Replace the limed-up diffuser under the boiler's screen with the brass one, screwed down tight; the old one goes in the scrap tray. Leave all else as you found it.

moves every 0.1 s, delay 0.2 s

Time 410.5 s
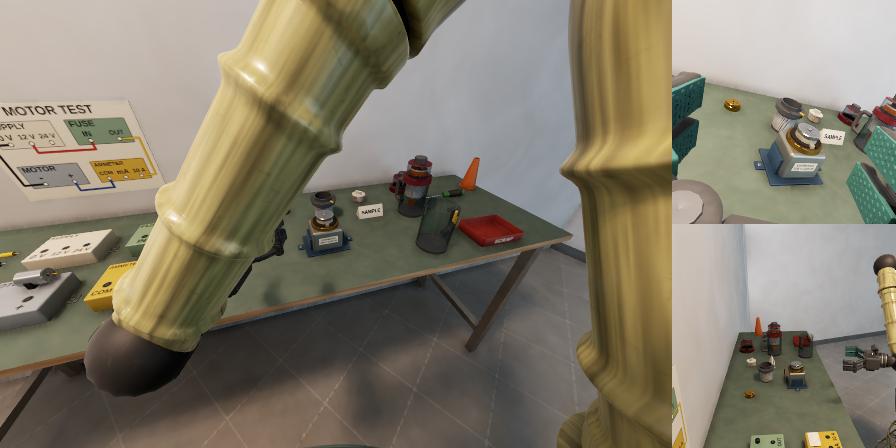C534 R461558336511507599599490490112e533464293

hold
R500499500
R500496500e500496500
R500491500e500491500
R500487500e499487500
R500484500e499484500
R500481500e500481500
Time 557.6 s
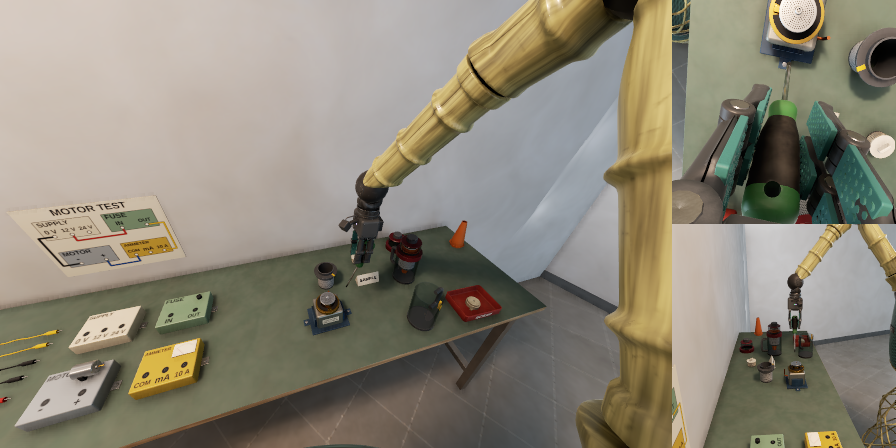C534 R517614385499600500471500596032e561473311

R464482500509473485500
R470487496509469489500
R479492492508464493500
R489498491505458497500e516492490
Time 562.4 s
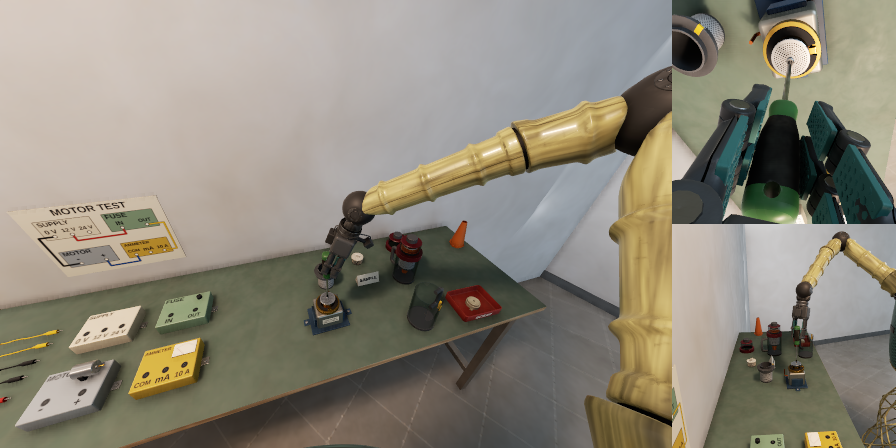C534 R497623376468595506479500402032e611508330

R495504493499537498500e443447483
R495504494499537498500e432447480
R495504496498536499500e426453478
R496504496498536500500e423461476
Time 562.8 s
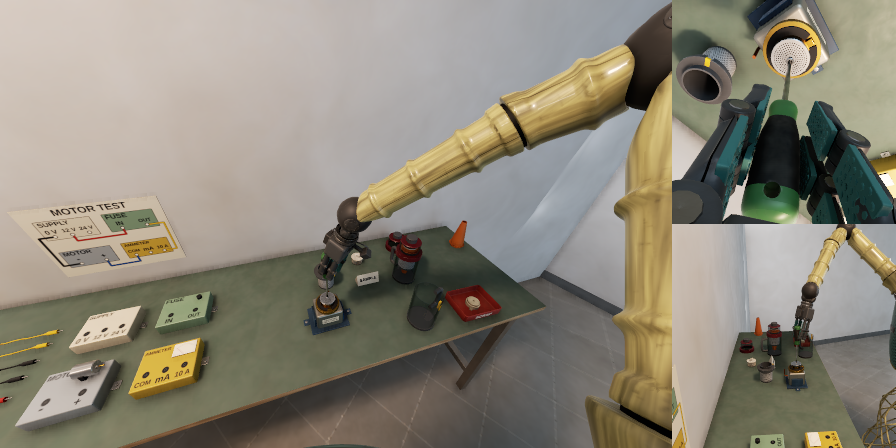C533 R496623374476595522434500425032e589487322

R496504496498536500500e421469475
R495504497499537499500e419476475
R494504498499538498500e424485478
R494504499498540499500e432493481
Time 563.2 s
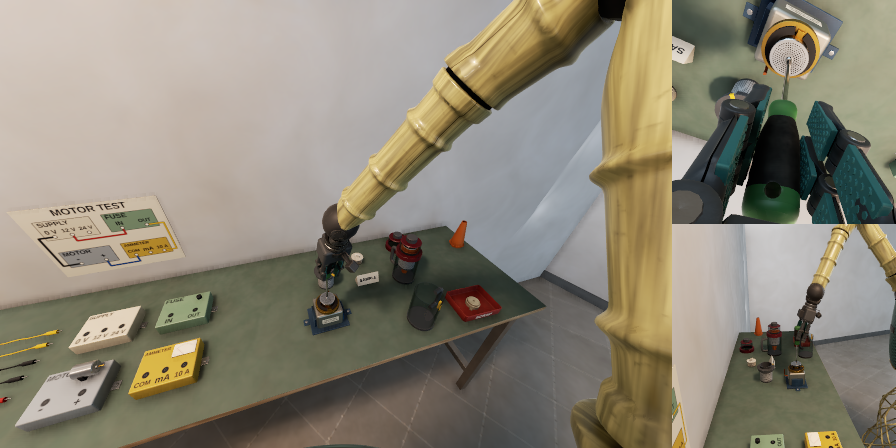C534 R495623373489595530405498470032e555471310

R495504500499542500500e440499485
R495504501499543500500e449504490
R495504502499543500500e455508494
R495504504499543499500e460511497
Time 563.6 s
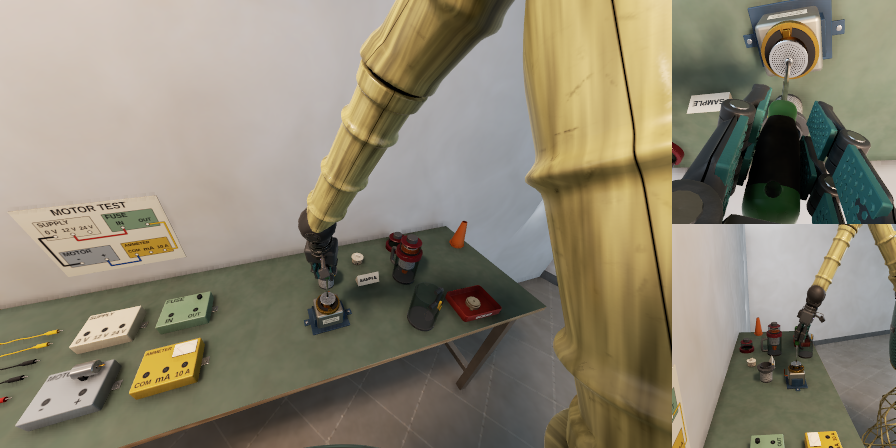C534 R492623373509595530405499532032e530469302

R496504504500542499500e474513507
R497504505500542500500e491514517
R498504506500543501500e497514520
R499504507501543501500e491514516
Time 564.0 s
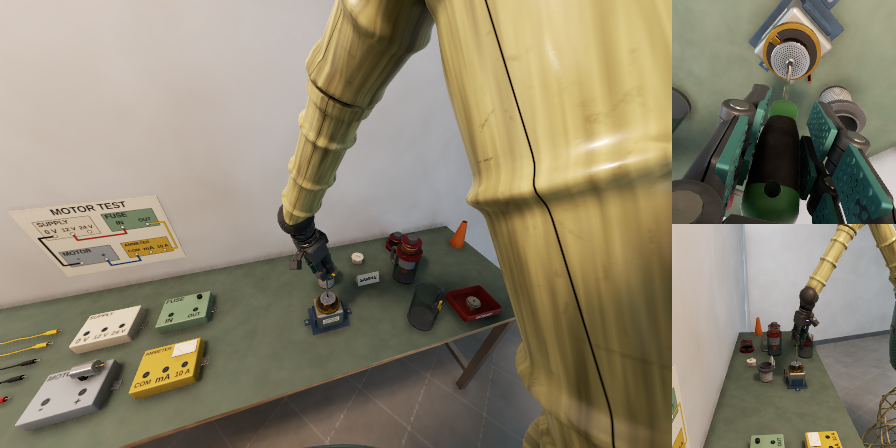C534 R490623374526595518443500582032e520474304

R499504506501541500500e496514517
R499499504501528500500e504508512
R500492502e507498501
R501489498501493501500e509492495
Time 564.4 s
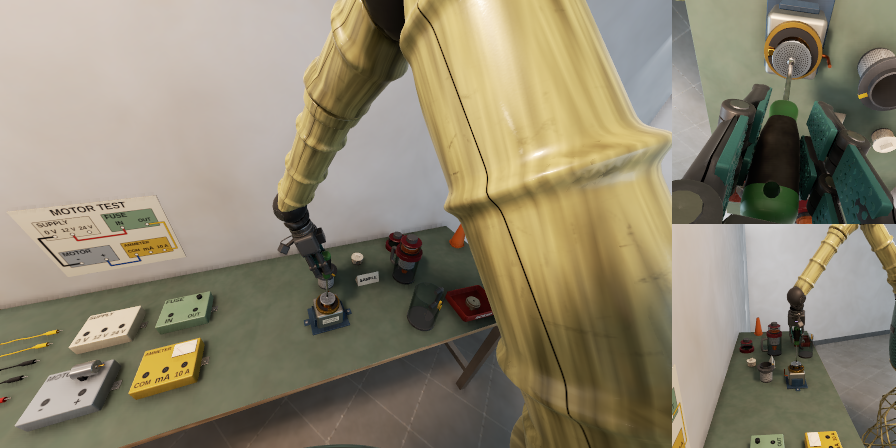C534 R490622377531595501496501600032e520479311

R500492495501479500500e510491492
R500497494501464499500e516490493
R502499494500452499500e525488493
R504500494500446500500e534488495
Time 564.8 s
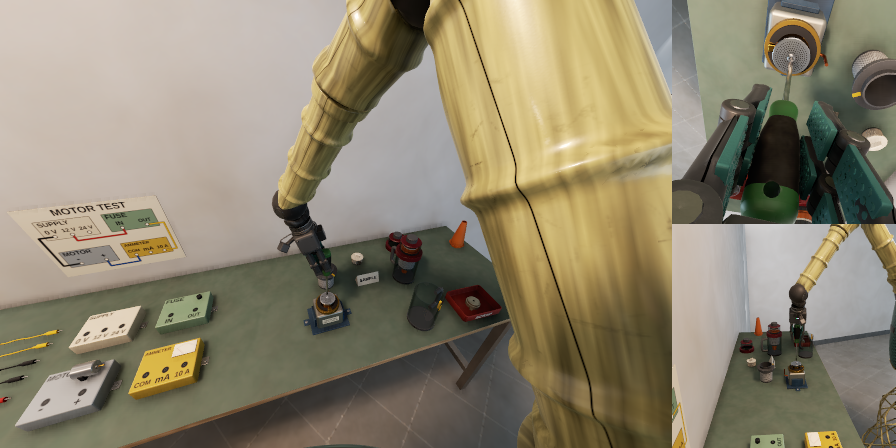C534 R490620376529595511466499594032e525475309

R506500493500444501500e542490499
R506499495500444500500e551494505
R506500497499445500500e561501511
R506501500499448500500e569510517
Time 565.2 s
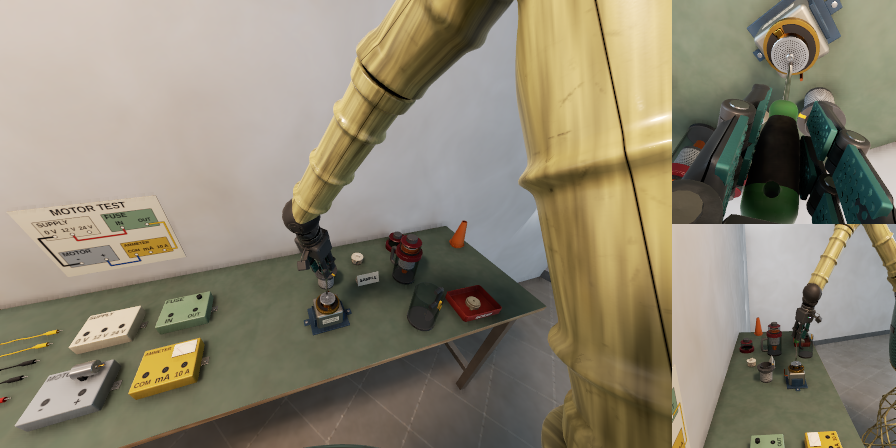C533 R492620373511595530407499537032e543471308

R507500501500452500500e575518521
R507500501500456500500e570522520
R505500503500460500500e564527519
R504500503500463500500
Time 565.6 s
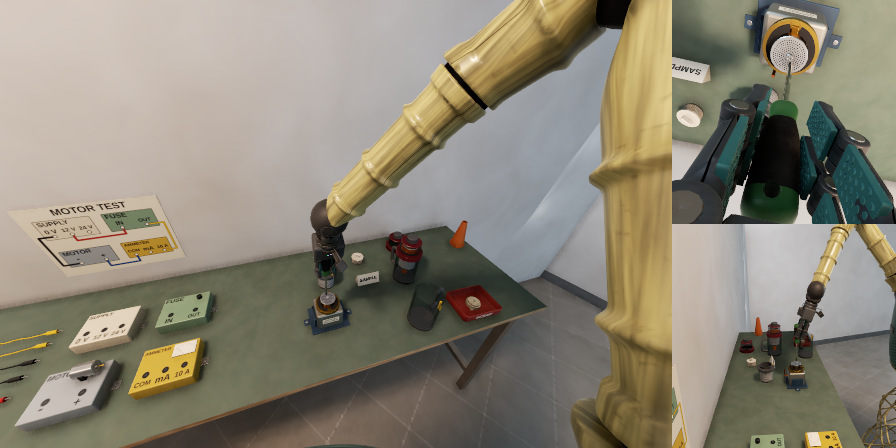C534 R494620372491595530404499472032e566475314

R503500503500464500500
R503500505500463500500e560548522
R503501505500463500500e555553522
R502501505500463500500
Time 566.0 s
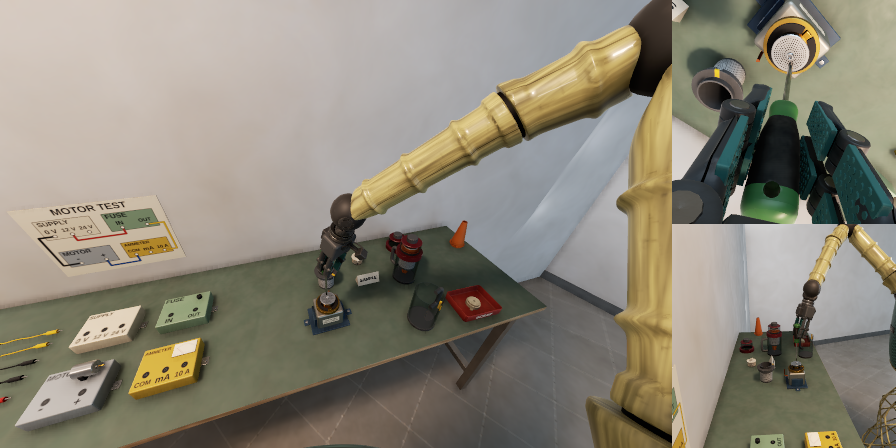C534 R496620374475595518441500420032e600495325

R500500505500462500500
R499500505500461500500e525547517
R499500506500460500500e516545518
R498500507499459500500e506539519
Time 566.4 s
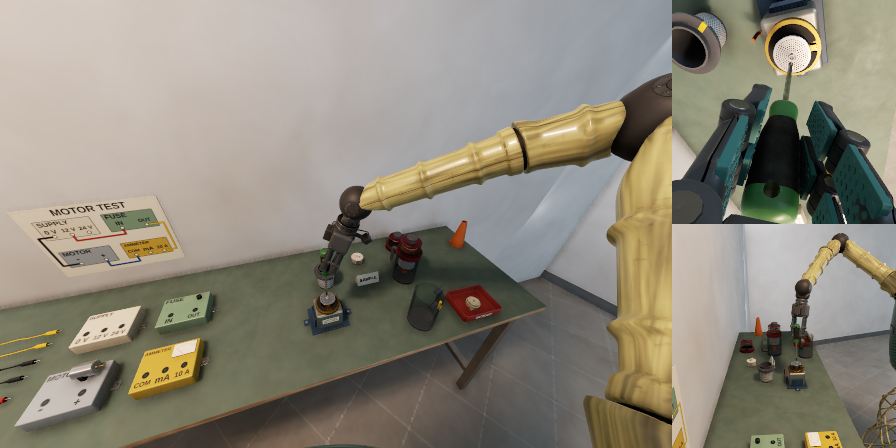C534 R497620377470595502494500400032e615516333

R496500506499458501500
R494501505500455501500
R493501505501452500500e481524521
R492500505501451500500e474521522
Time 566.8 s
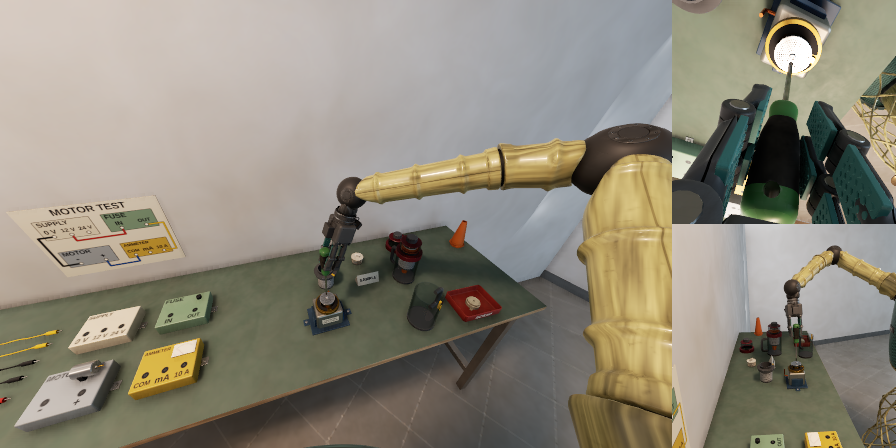C534 R495620379474595482556499417032e614530341

R492500504500449500500e470517521
R491500503500447500500e466514520
R489500501500445500500e463510518
R491500499500455500500e470506513
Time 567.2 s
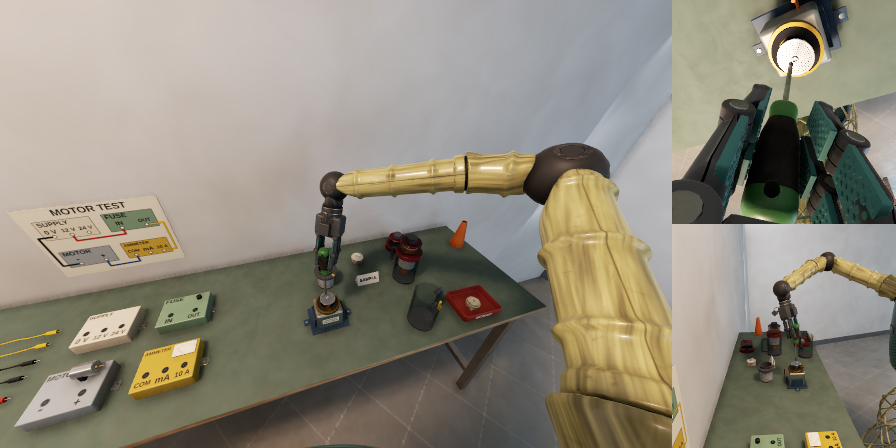C534 R492620381494595469598500480032e602539350

R495500499501477500500
R499500499501494500500
hold
hold
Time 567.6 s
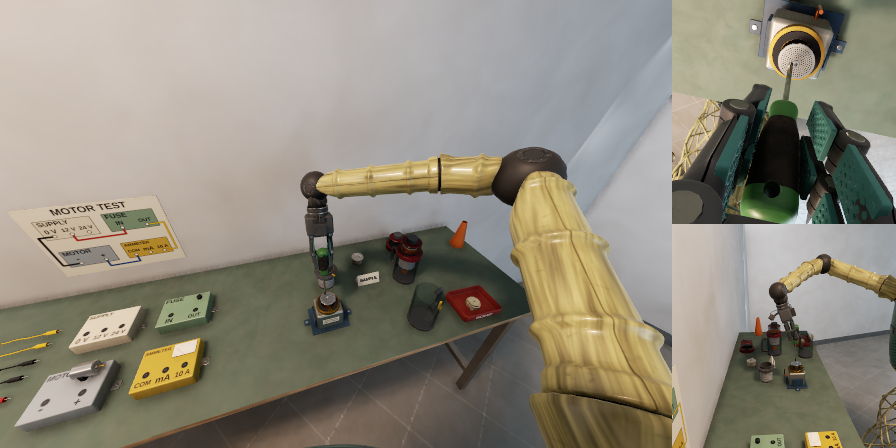C534 R490620381507595470598499522032e594540354

R504501500
R508503499499500501500
R508504498
R504505498500501500500
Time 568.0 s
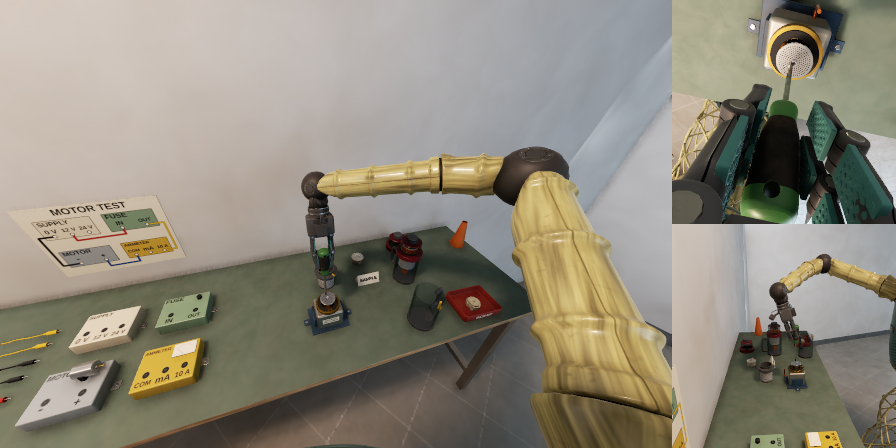C534 R491621381507595470598500522032e596540353

R500506500500505500500
R500506500500511500500
R504504500500525499500e516501494
R506504499500539500500e525498489
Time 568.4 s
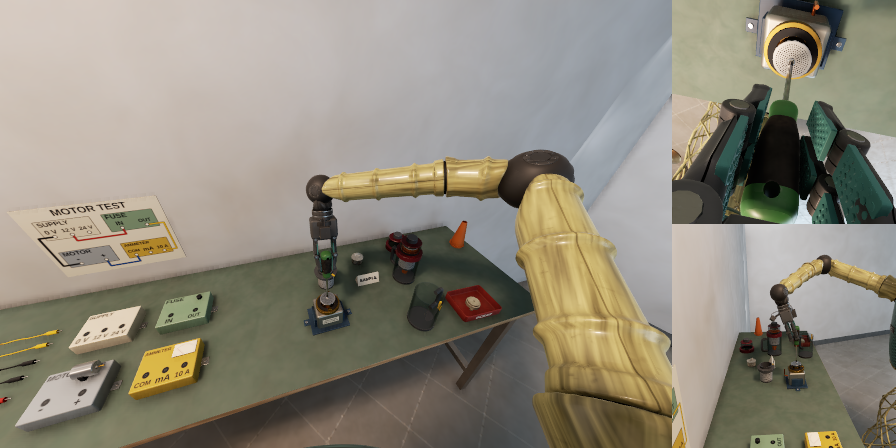C534 R493623381504595469599501514032e599541353

R507504498500544500500e528494486
R506504497500545499500e528490484
R505503495500545498500e525486483
R505503495500545498500e520482483
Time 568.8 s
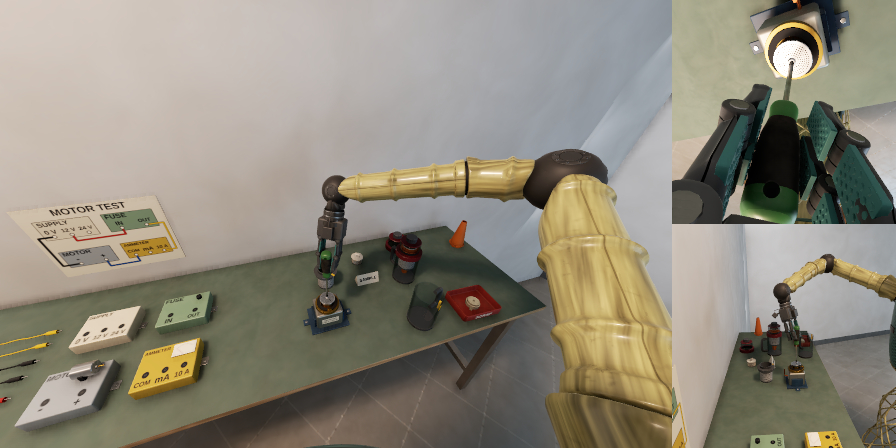C534 R495623380483595473588502453032e610539347

R504503494499546498500e516478482
R503503494499545499500e510473482
R502503493499543499500e503469483
R501503493498542499500e495466485
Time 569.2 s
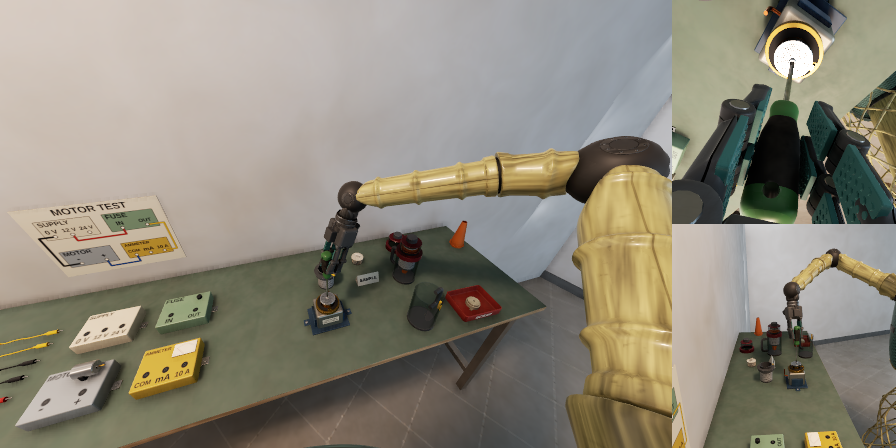C534 R497623378470595490538502407032e618529339

R499503494498540499500e487462487
R499503494498537499500e478460489
R498503494498536499500e471458489
R497503494498536499500e463457488
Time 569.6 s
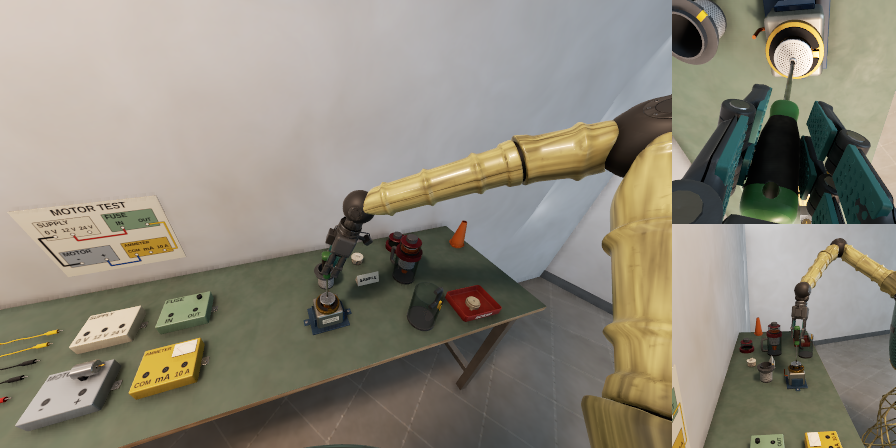C534 R497623376468594509479502402032e614513332

R496503494498535499500e456457488
R496503494498535499500e450458488
R495503495499536499500e445461487
R494503496499537500500e441465487
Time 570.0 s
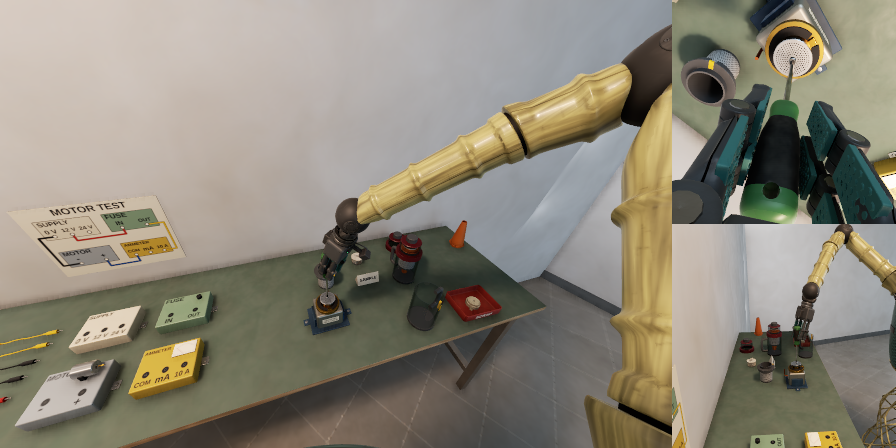C534 R496623374476595521437501423032e602498327

R494503496499539500500e438470487
R493503497499540500500
R493503498499543501500
R493503499499545501500e444489491
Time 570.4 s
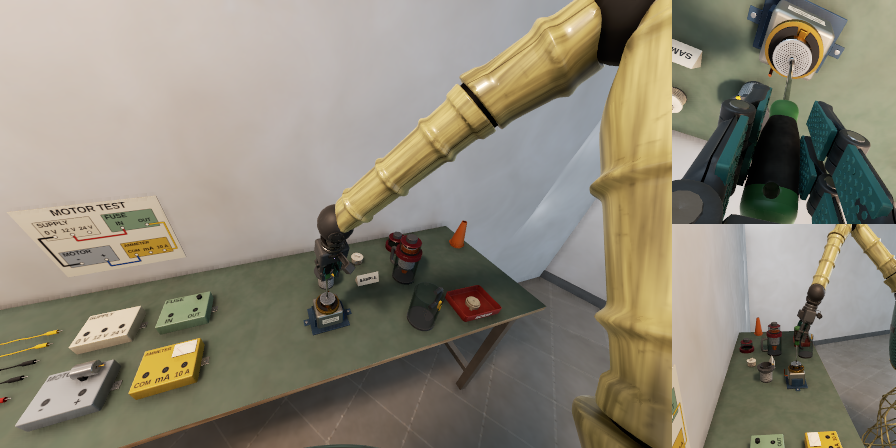C534 R494623373491595531405501469031e576482320

R493503501499545501500e450496495
R493503503499545501500e456500497
R495503505500546501500e460503499
R496503505501545501500e464505500
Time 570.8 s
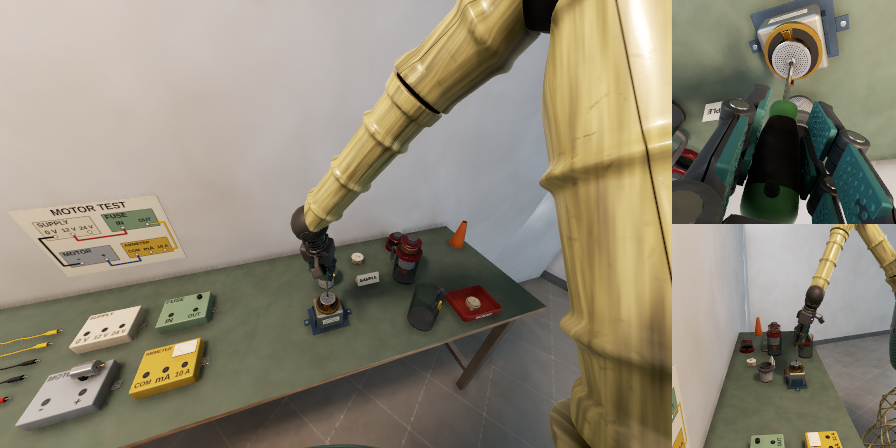C534 R491623373515595527410502543031e547476315

R497503506502545501500e468507502
R497503507502545500500e471509504
R498503507501545500500e475510505
R499502507502542500500e480508504
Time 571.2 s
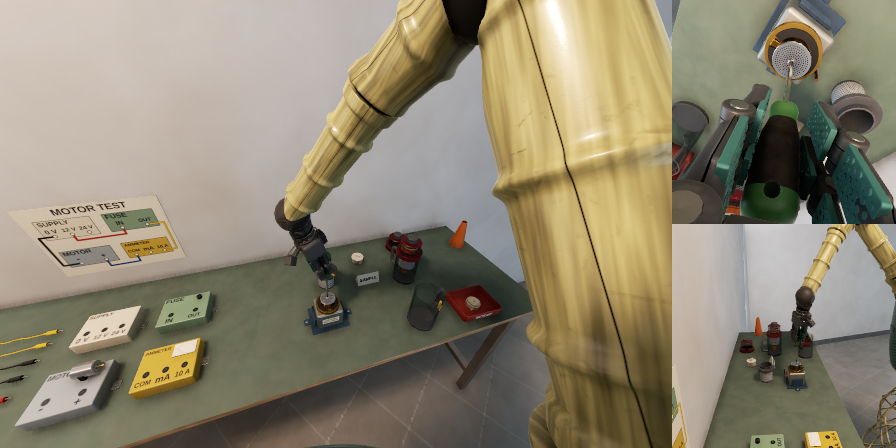C534 R490623376529595511458502591031e534479317

R500496504502526500500
R500490501502507500500
R501489497502490500500
R500493494501476500500e509491492
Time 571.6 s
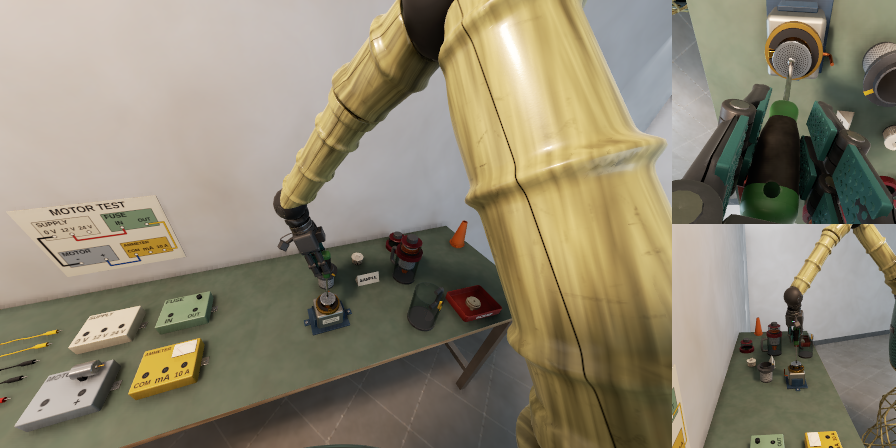C534 R489621377531595500496501600031e530480317

R501497494500462500500e518490493
R503500494500451500500e527490494
R505500493500445500500e535492496
R505499493500444500500e544494499
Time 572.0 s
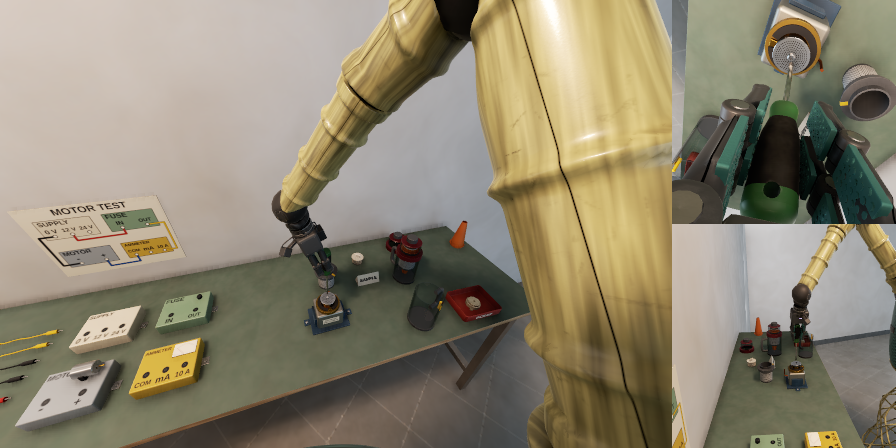C534 R490620375528595514453501589031e535477315

R506499496500445500500e552499504
R507501498499446500500e560506509
R507501500499449500500e564513513
R507500501500454500500e565519514
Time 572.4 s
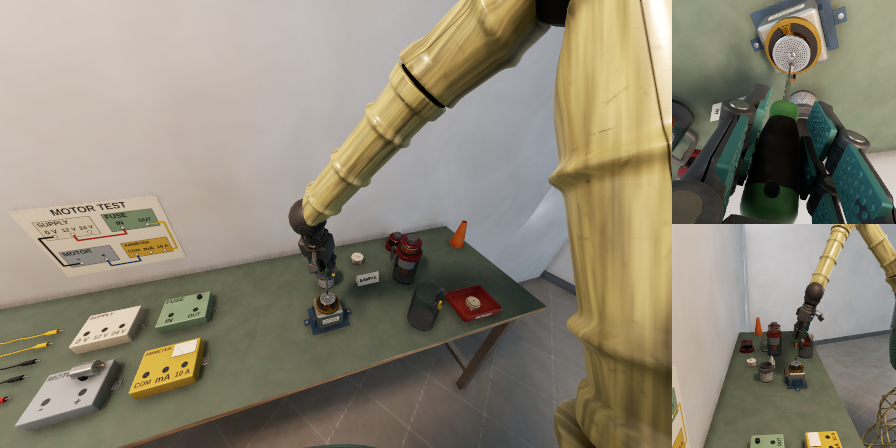C534 R493620373505595531401501513031e560475316

R505500501500457500500e564525515
R504500502500460500500e560531516
R504500504500462500500e558535516
R504500504500463500500e554540516
